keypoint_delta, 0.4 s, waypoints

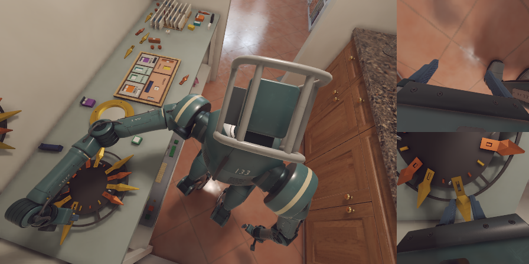R -444 760 37, 0 100 -1, 100 0 -8, 33. L 420 1369 -25, 1 100 0, -77 1 64, 110. Base. Camera 1664, 4 88 48, 100 -5 0

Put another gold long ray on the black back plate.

R496528501504498498484500500 L500500500 B500500500
